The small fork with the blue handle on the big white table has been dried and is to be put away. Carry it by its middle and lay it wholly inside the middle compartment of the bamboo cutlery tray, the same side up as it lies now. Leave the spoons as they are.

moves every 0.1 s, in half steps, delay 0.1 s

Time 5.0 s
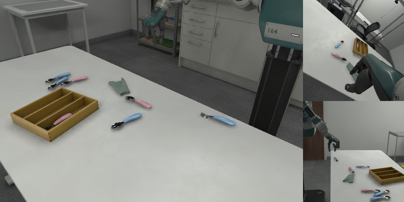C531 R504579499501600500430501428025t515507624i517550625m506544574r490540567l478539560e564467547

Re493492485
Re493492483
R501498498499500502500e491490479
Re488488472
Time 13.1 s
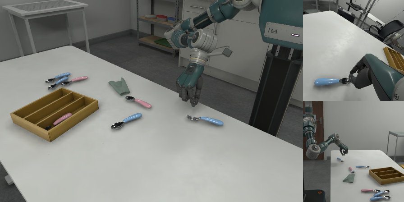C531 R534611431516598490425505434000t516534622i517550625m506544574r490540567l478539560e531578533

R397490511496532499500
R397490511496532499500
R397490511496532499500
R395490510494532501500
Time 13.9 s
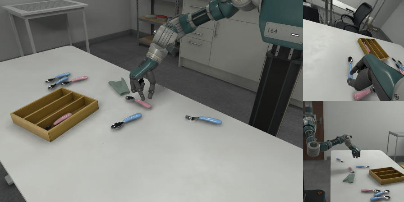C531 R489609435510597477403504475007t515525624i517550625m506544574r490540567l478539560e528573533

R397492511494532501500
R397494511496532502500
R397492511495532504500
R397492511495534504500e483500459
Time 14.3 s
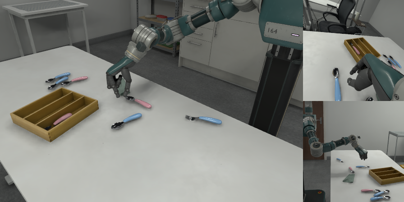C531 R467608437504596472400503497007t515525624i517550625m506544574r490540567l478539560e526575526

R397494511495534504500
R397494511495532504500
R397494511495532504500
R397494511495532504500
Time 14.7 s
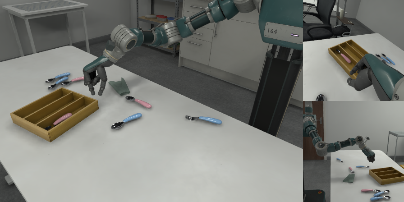C531 R444607439496595469402502521007t515525624i517550625m506544574r490540567l478539560e522574515

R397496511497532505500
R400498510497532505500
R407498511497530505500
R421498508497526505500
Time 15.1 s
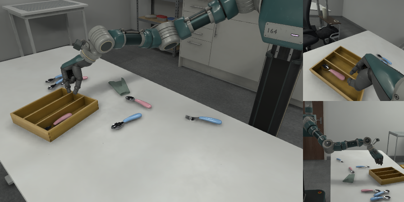C531 R423608441487594468409502542007t515525624i517550625m506544574r490540567l478539560e518570499

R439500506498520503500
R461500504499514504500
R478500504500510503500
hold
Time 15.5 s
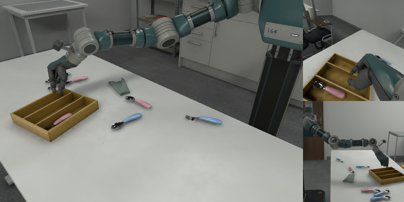C531 R413608442483594469414501551007t515525624i517550625m506544574r490540567l478539560e515563488

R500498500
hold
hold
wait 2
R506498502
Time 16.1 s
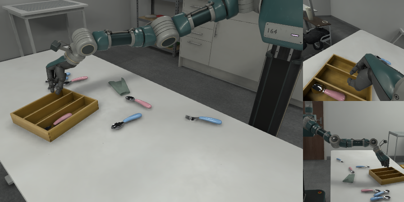C531 R412608442482594470414501552007t515525624i517550625m506544574r490540567l478539560e515563487

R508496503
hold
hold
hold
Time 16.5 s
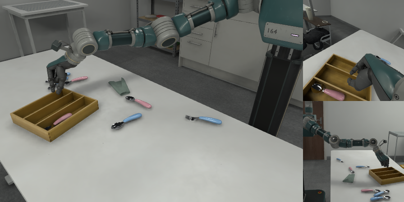C531 R413608442482594470415501552007t515525624i517550625m506544574r490540567l478539560e515563488

Rt500482500
hold
hold
hold
hold
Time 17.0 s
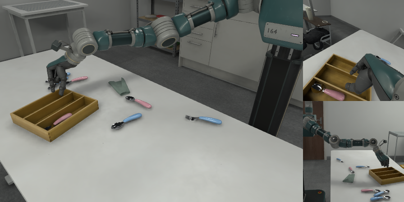C531 R413608442482594470414501552024t515508624i517550625m506544574r490540567l478539560e515563488

hold
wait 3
R513498499500498500500
R527498497500494500500
R549498496500490500500
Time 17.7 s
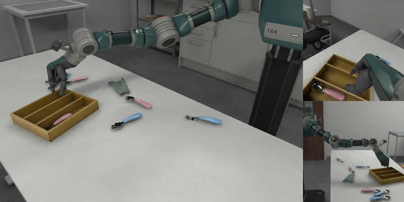C531 R414608442483594469414501551025t515507624i517550625m506544574r490540567l478539560e516565490

R568498494503484500500e516536565
R590500490504474498500e516534578
R604500488504466498500
R607502487504462498500
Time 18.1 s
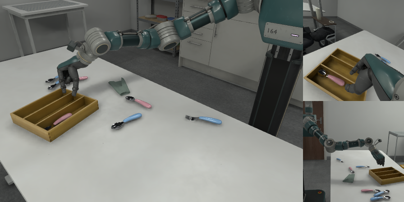C531 R429608440487594469408500538025t515507624i517550625m506544574r490540567l478539560e520573506

R601502488505462496500
R597502487505462496500
R591502488505460496500
R587502488505460496500
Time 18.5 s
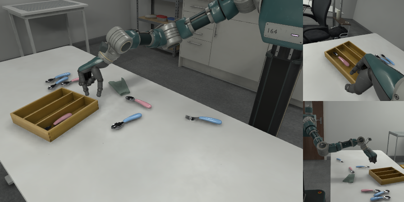C531 R449608438497595469401501513025t515507624i517550625m506544574r490540567l478539560e524575519

R583502490505460496500
R583502490504460498500
R580500490506462499500
R580502490506462499500e505482535
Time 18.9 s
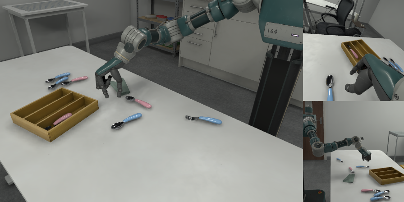C531 R466609436506596473401502484025t515507624i517550625m506544574r490540567l478539560e526574528

R577502491506462499500
R577502491504462501500
R578504489504462501500
R578504489504462501500
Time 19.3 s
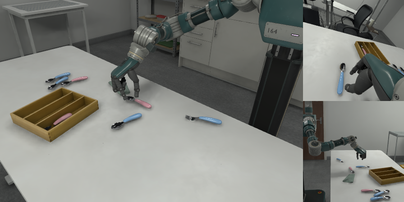C531 R483609434513597479409503458025t515507624i517550625m506544574r490540567l478539560e527570534

R580504490504462501500
R580502490504462501500
R582504491504462501500
R585506491504462501500
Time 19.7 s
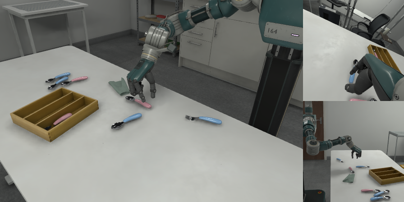C531 R499610432517598486424504435025t515507624i517550625m506544574r490540567l478539560e527569537

R587506490506462502500
R591506488505462503500
R595506486503462502500
R602510486503462502500
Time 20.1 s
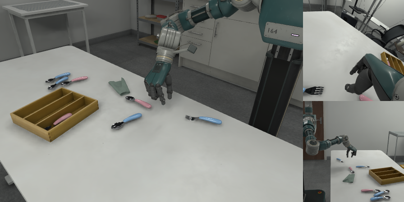C531 R517611430517598494445505417025t515507624i517550625m506544574r490540567l478539560e528570536

R607512487503464502500
R608516488503466502500
R606518489502472501500
R593522489502484501500
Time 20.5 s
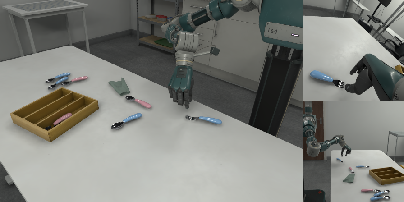C531 R539614428516599501468506406025t515507624i517550625m506544574r490540567l478539560e529576532

R575524491500494500500
R548522494
R527518497
R513510499
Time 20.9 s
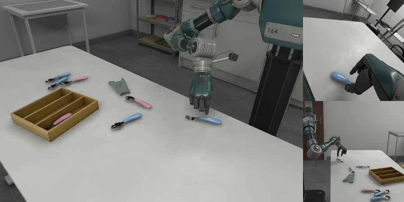C531 R552619426516599502472506404025t515507624i517550625m506544574r490540567l478539560e533582529

R504504501
hold
hold
hold
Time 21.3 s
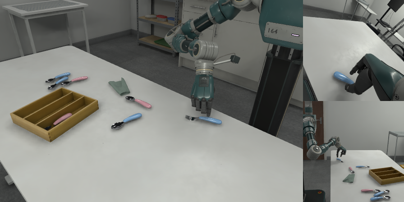C531 R553620426516599502472506404025t515507624i517550625m506544574r490540567l478539560e533583529

hold
hold
R501500498
hold
R501500498
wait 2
R501506498
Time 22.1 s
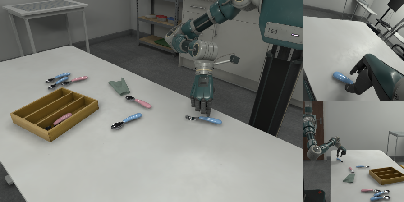C531 R553620426516599502472506404025t515507624i517550625m506544574r490540567l478539560e533583529

R501514498500502503500
R501528498500504503500
R503536500500504503500
R503534500500504500500
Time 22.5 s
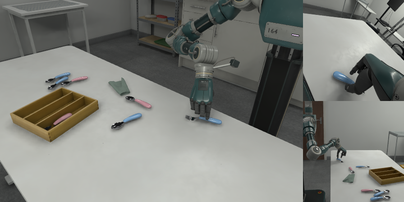C531 R553625426515599502470506405025t515507624i517550625m506544574r490540567l478539560e535585529

R503524500500502500500
R503518500
R501514498
hold
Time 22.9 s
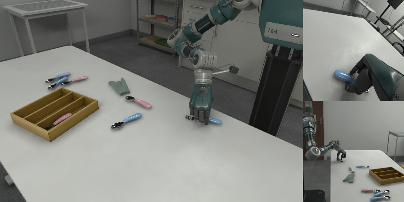C531 R553629425515599501469506405024t515507624i517549625m506544574r490540567l478539560e536586530

R502506501
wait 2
R505500511
R508494516
R506494512
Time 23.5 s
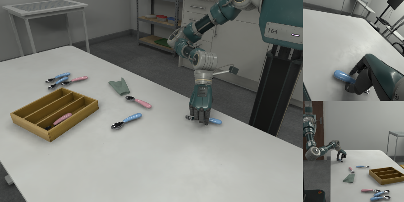C531 R553629426515599501469506405025t515507624i517549625m506544574r490540567l478539560e536585531

hold
R502498501
hold
Rt500517500
Rt500518500
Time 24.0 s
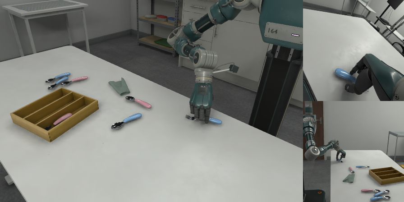C531 R553629427515599502469506405024t515507624i517549625m506544574r490540567l478539560e536585531

hold
Rt500508500
Rt500510500
Rt500513499
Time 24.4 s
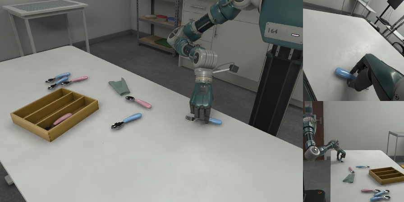C531 R553629428515599502469506405010t515522625i517552626m506544574r490540567l478539560e536585531

Rt501514498
hold
Rt502510497
R503500500t502505497
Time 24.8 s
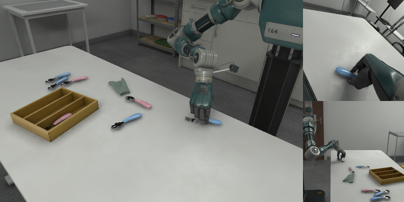C531 R553628428515599502469506405007t515528625i516556627m506544574r490540567l478539560e536585531

hold
hold
R503492500
R503484500
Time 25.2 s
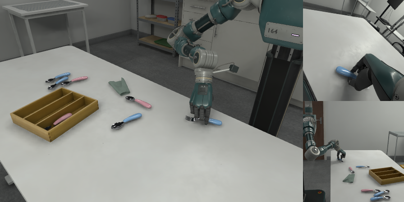C531 R553629428515599502469506405008t516527623i516555627m506544574r490540567l478539560e536585531

R500472500
R497462500
R489452502
R482448502
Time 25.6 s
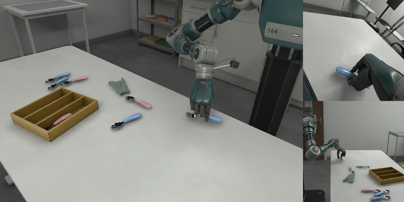C531 R552622427515599501469506405008t516527623i516555627m506544574r490540567l478539560e534582531

R482458502
R484476501
R493490500
hold
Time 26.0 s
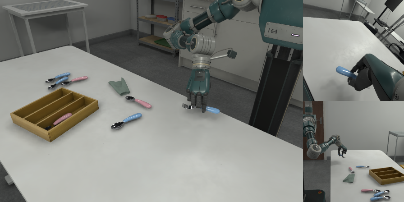C531 R548615428515599501469506405008t516527623i516555627m506544574r490540567l478539560e531579531

hold
R494498501500502500500
R486496502500506500500
R471494504498512499500
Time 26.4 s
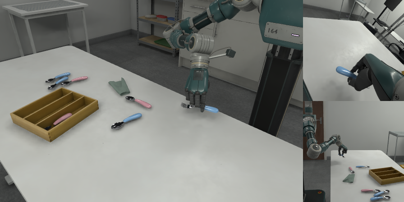C531 R546614428515599501468506406008t516527623i516555627m506544574r490540567l478539560e531578531

R455492505498518499500
R437490507497526498500
R423488509497532498500
R412488511497536498500
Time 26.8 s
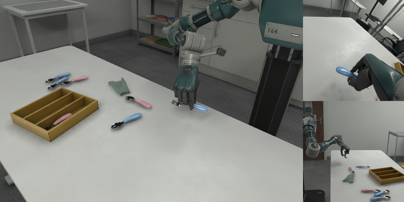C531 R533613429517599497451505413008t516527623i516555627m506544574r490540567l478539560e530575535

R407488511497536498500
R405488509497536498500
R405488509497538498500
R404490511496538499500e494486505
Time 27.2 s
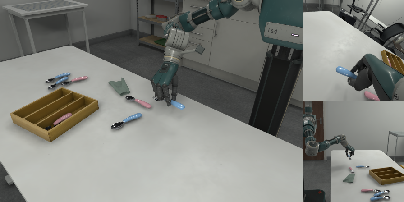C531 R513611432517598490430505429008t516527623i516555627m506544574r490540567l478539560e529571537

R404490511496538499500
R405490509494536501500
R407492511493536500500
R407490511494538501500
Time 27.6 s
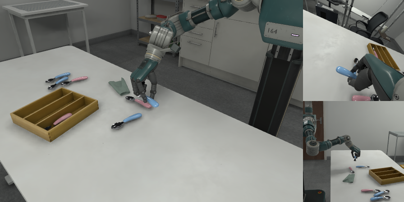C531 R493610434515597482414504450008t516527623i516555627m506544574r490540567l478539560e528571536

R404490511496538499500
R405492509496538499500
R406492512494538501500
R406492512493538503500
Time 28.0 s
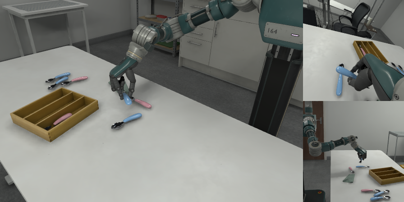C531 R472608436510596475403503475008t516527623i516555627m506544574r490540567l478539560e526573529

R406492512496538502500
R407492511496536502500
R407492511495536504500
R406494512495538504500
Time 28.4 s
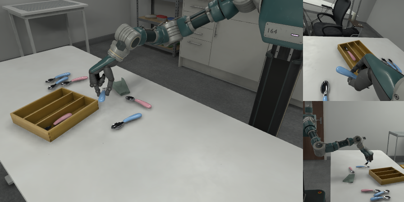C531 R451607438502596471400502501008t516527623i516555627m506544574r490540567l478539560e523575520

R406494512495538504500
R407496511495538504500e480486435
R407496511495538504500
R408496509497536505500
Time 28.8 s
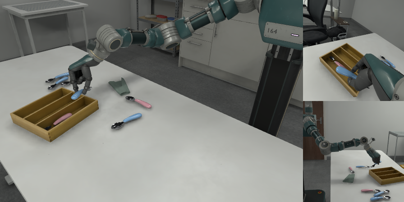C531 R431607440492594468404502529008t516527623i516555627m506544574r490540567l478539560e519572506

R415498509497534505500
R430500509497530505500
R445500508498524503500
R465500505498516503500
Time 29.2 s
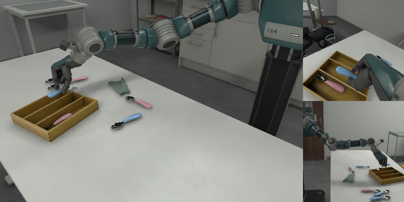C531 R415608442484594469412501548008t516527623i516555627m506544574r490540567l478539560e516566491

R479500502499510504500
hold
hold
hold
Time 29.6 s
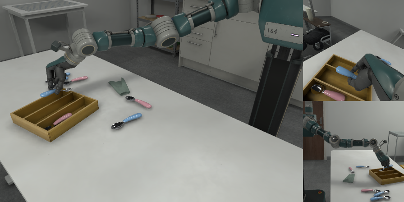C531 R412609442481593470414500552008t516527623i516555627m506544574r490540567l478539560e515563487

hold
hold
hold
R506496502
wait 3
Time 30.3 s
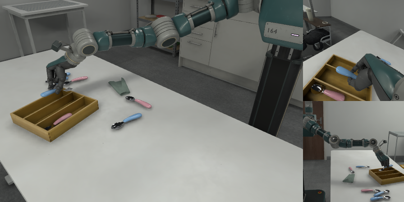C531 R412608442481593470414500552008t516527623i516555627m506544574r490540567l478539560e515563488

R510502500
R514510500
R510528502
R506544502498502499500
R504554501
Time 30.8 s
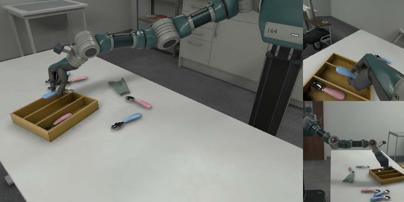C531 R413613443481593470414500552008t516527623i516555627m506544574r490540567l478539560e516566488

R506552499
R504540501
R504528501
R503516502
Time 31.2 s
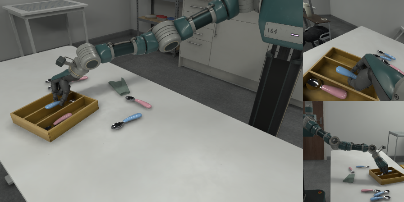C531 R414623442482593469415501552008t516527623i516555627m506544574r490540567l478539560e517567484

R503512502
hold
hold
hold
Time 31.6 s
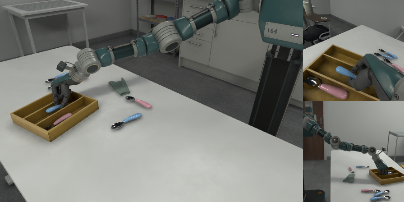C531 R413626443482593469415500552008t516527623i516555627m506544574r490540567l478539560e518567483

hold
Rt500493500i500501500
Rt500487500i500501500
Rt500485500i500501500
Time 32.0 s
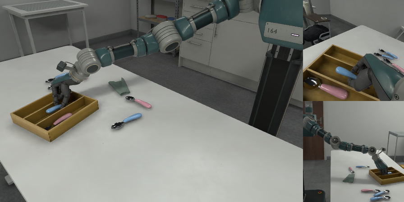C531 R413626443482593469415500552014t516521623i516555626m506544574r490540567l478539560e518567483

Rt500492500i500500501
Rt499494501
Rt499497502
Rt498501502
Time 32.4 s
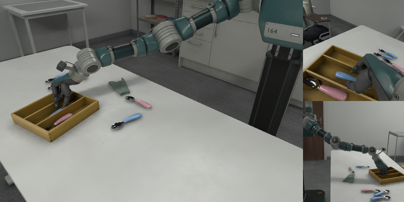C531 R413626443482593469415500552019t516515624i517554626m506544574r490540567l478539560e518567483

Rt498506501
Rt499507500
Rt501502499
Rt501498499
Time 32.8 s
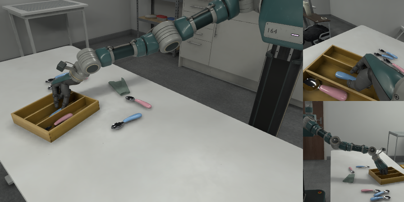C531 R414626442482593469415500552013t514521625i516554626m506544574r490540567l478539560e518567483

Rt501496499
Rt500497500
R504492501t500498500
R504484501
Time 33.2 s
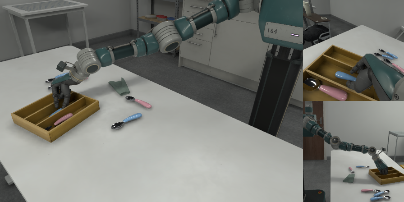C531 R413625442482593469415500552017t515517624i516554626m506544574r490540567l478539560e518567483

R506476502
R506470502
R506454502
R509438501501500498500
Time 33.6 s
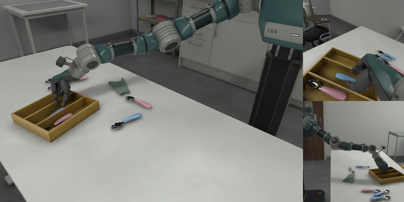C531 R414619442481593469415500552017t515516624i516554626m506544574r490540567l478539560e517567486

R513422502508500496500
R517410504516500492500
R528408505522500486500e482456495
R539416508523500484500
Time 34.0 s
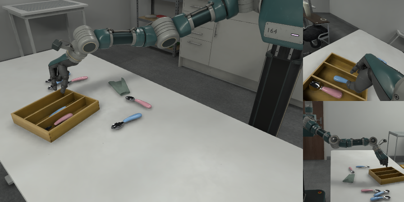C531 R417602443487597478415500552017t515516624i516554626m506544574r490540567l478539560e515562488

R544434511521500488500
R544452511516500492500
R533472509510500492500
R523484506
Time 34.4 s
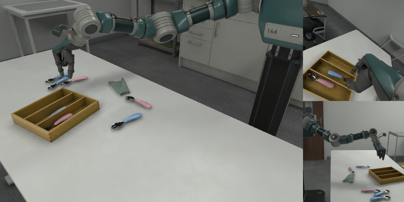C531 R424591446494599490415500552018t515516624i516554626m506544574r490540567l478539560e513559490

R512492504
hold
hold
hold
hold
